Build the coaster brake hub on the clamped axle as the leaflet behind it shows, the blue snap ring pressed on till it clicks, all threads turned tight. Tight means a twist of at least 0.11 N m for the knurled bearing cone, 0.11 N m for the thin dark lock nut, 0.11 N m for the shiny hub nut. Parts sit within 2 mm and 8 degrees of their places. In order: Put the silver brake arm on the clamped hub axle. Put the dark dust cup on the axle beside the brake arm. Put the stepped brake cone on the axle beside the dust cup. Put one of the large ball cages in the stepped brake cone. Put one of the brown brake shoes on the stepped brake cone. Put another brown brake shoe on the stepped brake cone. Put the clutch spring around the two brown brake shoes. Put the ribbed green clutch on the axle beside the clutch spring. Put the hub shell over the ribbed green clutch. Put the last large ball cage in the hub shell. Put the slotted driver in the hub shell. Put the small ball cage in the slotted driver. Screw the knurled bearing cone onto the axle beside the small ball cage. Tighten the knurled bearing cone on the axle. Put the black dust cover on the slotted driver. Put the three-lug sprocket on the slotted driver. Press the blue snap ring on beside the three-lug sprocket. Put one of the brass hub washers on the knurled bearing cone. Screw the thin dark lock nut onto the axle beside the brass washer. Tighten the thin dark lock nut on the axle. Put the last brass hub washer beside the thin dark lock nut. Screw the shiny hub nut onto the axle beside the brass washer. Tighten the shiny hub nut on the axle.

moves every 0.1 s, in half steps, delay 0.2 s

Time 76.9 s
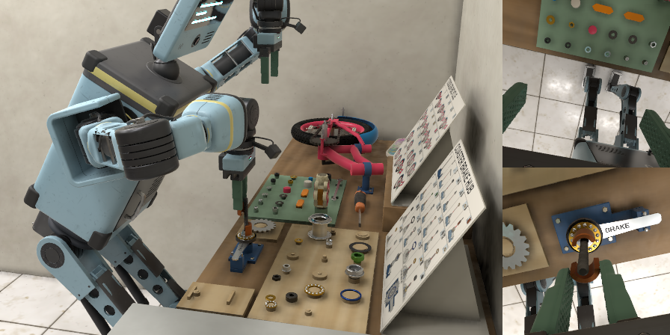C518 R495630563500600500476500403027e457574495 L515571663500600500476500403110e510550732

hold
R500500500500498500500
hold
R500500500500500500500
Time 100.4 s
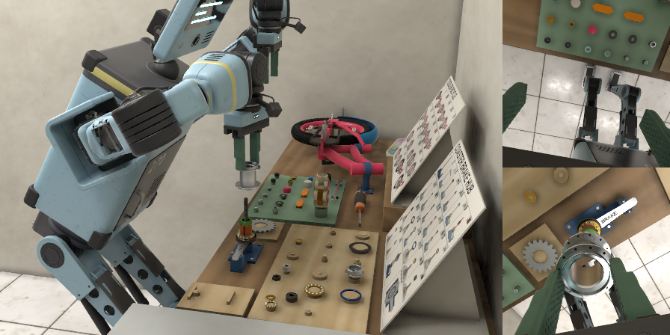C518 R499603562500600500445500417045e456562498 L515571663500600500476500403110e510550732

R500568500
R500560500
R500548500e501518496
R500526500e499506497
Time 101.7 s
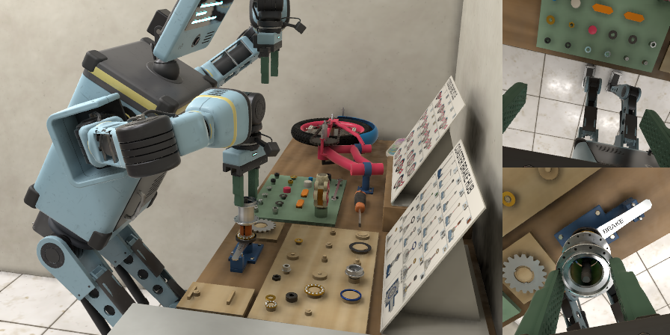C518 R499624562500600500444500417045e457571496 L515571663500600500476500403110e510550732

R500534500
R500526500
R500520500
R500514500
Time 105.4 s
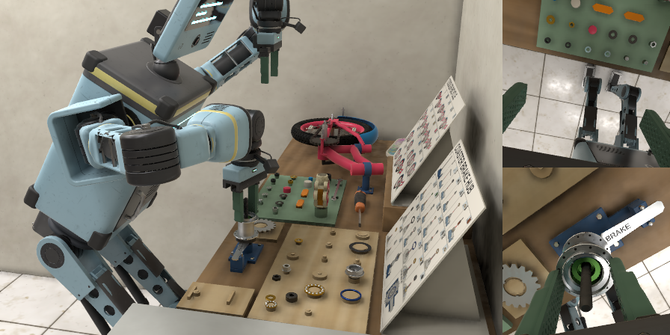C518 R499633562501600500444500417045e458575495 L515571663500600500476500403110e510550732

hold
hold
R500500500
hold
hold
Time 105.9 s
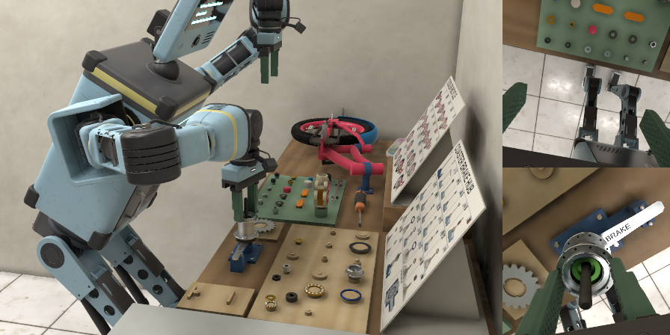C518 R498633562502600499444500417045e458575496 L515571663500600500476500403110e510550732

hold
R500498500
hold
hold
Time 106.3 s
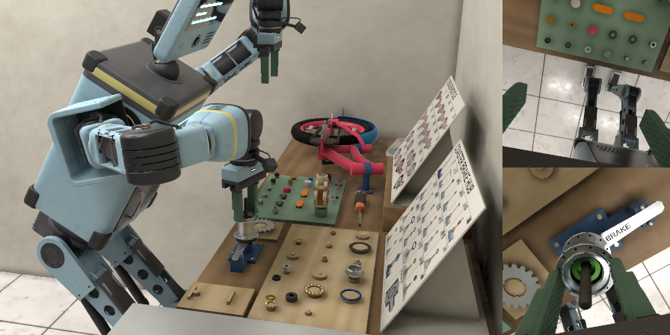C518 R498633562502600499444500417045e458575495 L515571663500600500476500403110e510550732

hold
R500500500500500500510
hold
hold
hold
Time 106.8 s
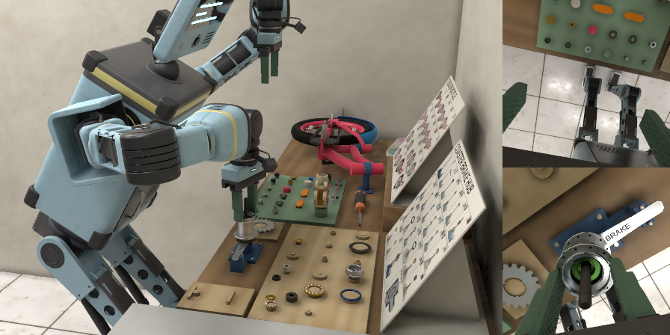C518 R498633562502600499444500417054e458575495 L515571663500600500476500403110e510550732

R500496500
R501482498
R504472495
R514480481
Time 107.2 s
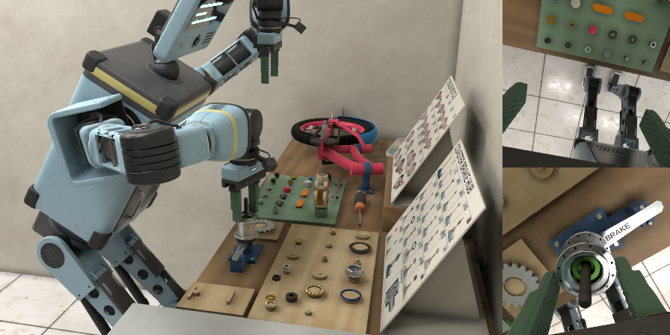C518 R498631562502600499445500417055e458574495 L515571663500600500476500403110e510550732

R526500464
R540518441
R552526424
R557530415e479518487
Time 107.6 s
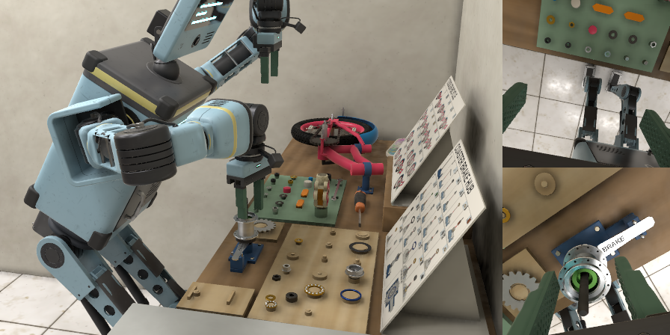C518 R502629556502600499445500417055e456574495 L515571663500600500476500403110e510550732

R559532414e488514492
R560532412500500500500e497514497
R560532412
R562532413499500502500
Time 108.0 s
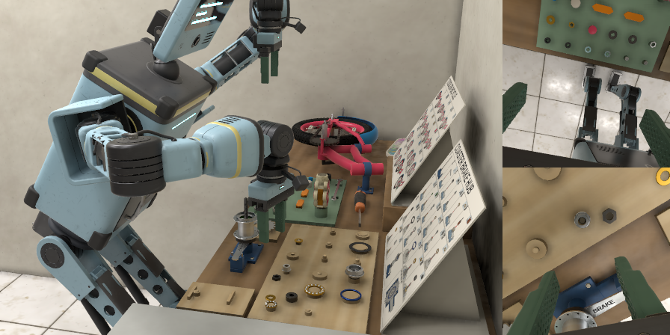C518 R515636538501600500444501417055e452578492 L515570663500600500476500403110e510550732

R561530415
R557528420
R550526428
R537518449
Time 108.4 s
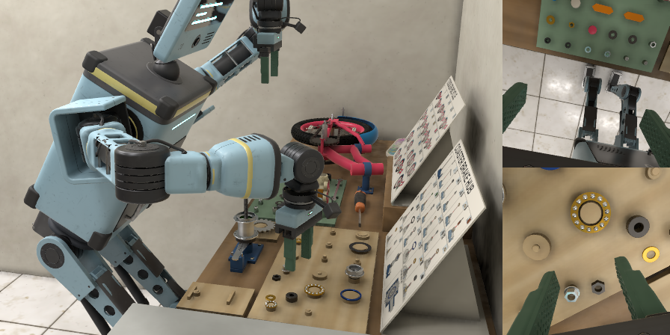C518 R528642520500600500444500417055e455582493 L515571663500600500476500403110e510550732

R522512469
R511504487
R503500497
hold
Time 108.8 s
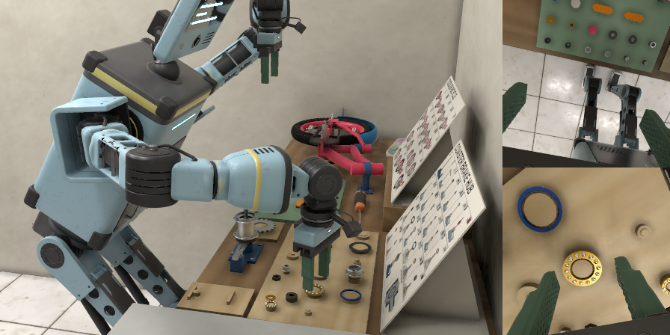C518 R534646510500600500444500417055e459585495 L515571663500600500476500403110e510550732

hold
R497514510500500500496
R495526515
R496528513
R500520506
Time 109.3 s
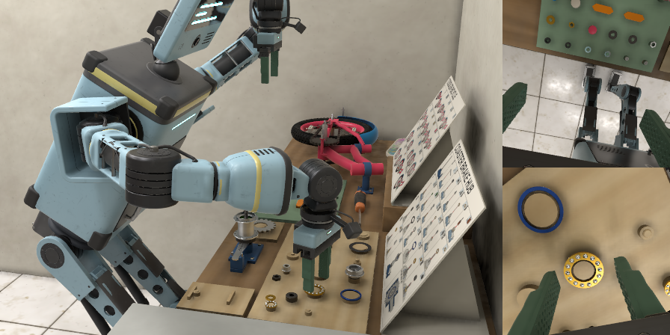C518 R534649512500600500445500417051e459586495 L515571663500600500476500403110e510550732

R501510503
R500504500
hold
R500500500500500500460
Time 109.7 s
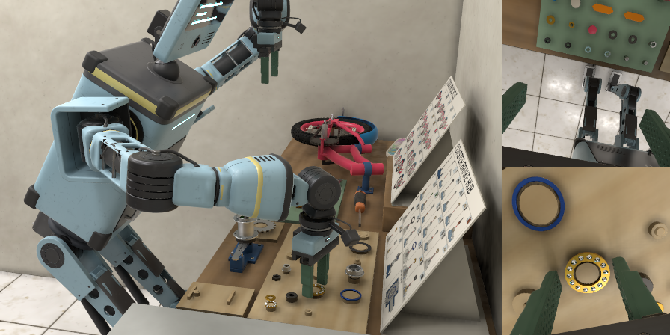C518 R534651512500600500444500417051e459587495 L515571663500600500476500403110e510550732

R500500500500500500460
R500500500500500500460
R500500500500500500490
R500500500500500500490
R500500500500500500490
